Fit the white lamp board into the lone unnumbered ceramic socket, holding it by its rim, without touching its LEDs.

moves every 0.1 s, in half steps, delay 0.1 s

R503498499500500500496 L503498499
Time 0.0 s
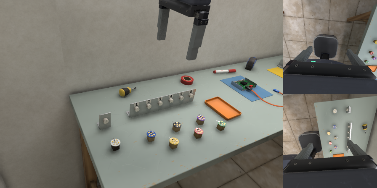C533 R520540368500600500454500589110e597468375 L572557283500600500454500589110e639467256

R499506497502504501500
R492516495501512503485
R480538487500526507500
R466562483502542511476
R460576481504550512500
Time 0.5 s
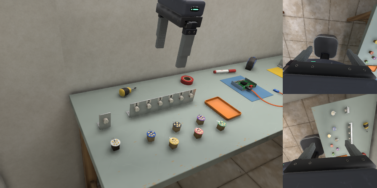C533 R516546366497600501468498595088e595469374 L572557283500600500454500589110e639467256

R460578481505550515489
R460580481505552515500
R459580483503552514489
R459580486503552514500
R463582488505552515489
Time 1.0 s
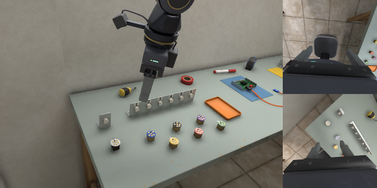C533 R504569362487599509517493598063e582474368 L572557283500600500454500589110e639467256

R463584490505552515500
R464584493505552515494
R465586499505554515500
R468584501504552517500
R472578506503548514500
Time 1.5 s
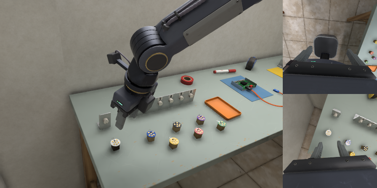C533 R494593360482596521563495578046e566485355 L572557283500600500454500589110e639467256

R477570509504544512500
R486554510502534511500
R495532508500520507500
R498514506501510503500
hold
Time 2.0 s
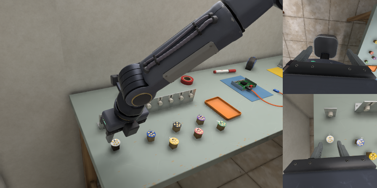C533 R489608363482594528584500554046e556497345 L572557283500600500454500589110e639467256

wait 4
R504496498
hold
hold
R504500500
R502512504
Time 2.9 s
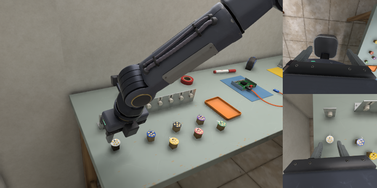C533 R489608362482594529584500554046e555497344 L572557283500600500454500589110e639467256

R497526508
R494538513
R493544515
R496534509
R498520506
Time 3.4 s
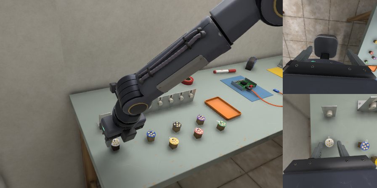C533 R488618365482594529584499554046e551505345 L572557283500600500454500589110e639467256

hold
R502500501
R503498499500502500479
hold
hold
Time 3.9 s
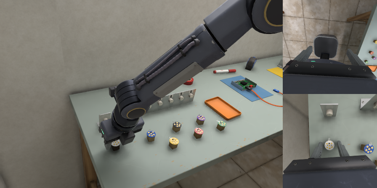C533 R487619366482594529585499553046e550506345 L572557283500600500454500589110e639467256

hold
hold
hold
R502498501499500502494
hold
hold
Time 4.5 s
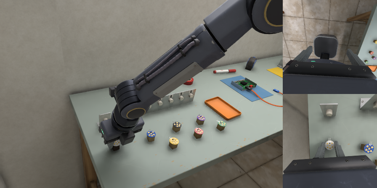C533 R487619366482594529585500553029e550506345 L572557283500600500454500589110e639467256

hold
R500490500
R500484504502502501500
R491480521502506501500
R483482537500508500500
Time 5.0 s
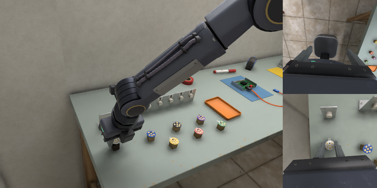C533 R487617367482594529585500552029e551505345 L572557283500600500454500589110e639467256

R481490540500508500500
R484496535500508500500
R489498524500506500500
R495498516
hold
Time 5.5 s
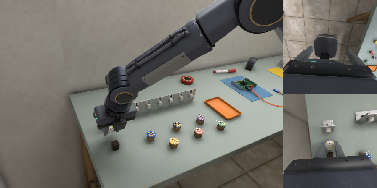C533 R482616376484594530589500546029e549508351 L572557283500600500454500589110e639467256

R502498501
hold
hold
R498498503501502498500
R496498507502502494500
R495498508
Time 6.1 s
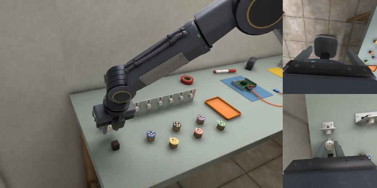C533 R481616377486594531589498546029e549509351 L572557283500600500454500589110e639467256

R496496509501500498500
R497496508
R497498508
R498498506
R498498506
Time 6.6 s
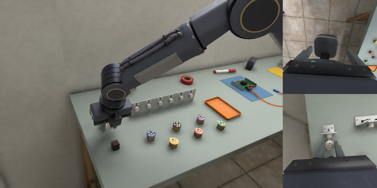C533 R480616380488594531589496546029e547511353 L572557283500600500454500589110e639467256

hold
hold
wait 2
R498498506
R497498508
R496498509
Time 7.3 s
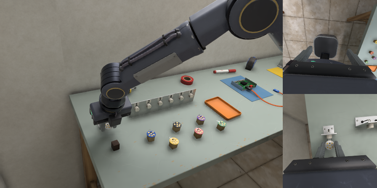C533 R480616380488594531589496545029e547511353 L572557283500600500454500589110e639467256

R494498513
R494498513
R495498516
hold
hold
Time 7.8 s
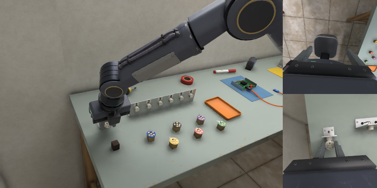C533 R479616381488594531589496545029e547512354 L572557283500600500454500589110e639467256

R500498504
R503498499
R504498498
hold
R504496498501500498500
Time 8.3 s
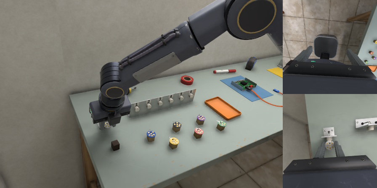C533 R479616381487594531589497546029e547512354 L572557283500600500454500589110e639467256

hold
hold
R504496498500500500517
hold
hold
R502496497
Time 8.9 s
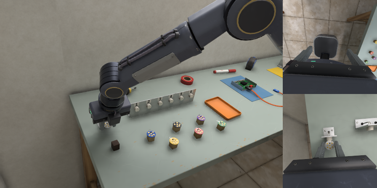C533 R479616381488594532589496546036e547512354 L572557283500600500454500589110e639467256

hold
R503488495
R507474490
R510452480
R513436473
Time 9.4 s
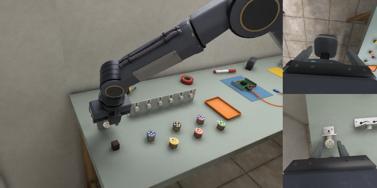C533 R479614380488594532589496546046e548510353 L572557283500600500454500589110e639467256

R517430466
R518434464
R514450471e521468497
R511470483e512482500
R506486494
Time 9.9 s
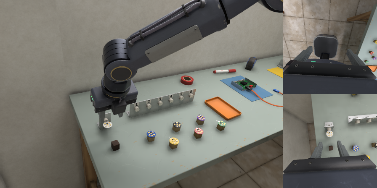C533 R483597372488594532589496546046e555498350 L572557283500600500454500589110e639467256

hold
hold
hold
hold
hold
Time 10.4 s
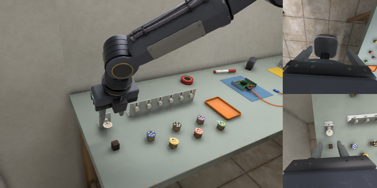C533 R483596371488594532589496546046e556497350 L572557283500600500454500589110e639467256

hold
hold
hold
hold
hold
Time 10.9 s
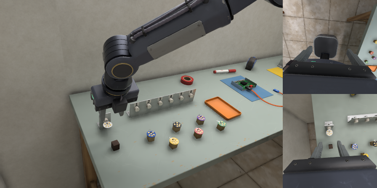C533 R483596371488594532589496546046e556497350 L572557283500600500454500589110e639467256

done
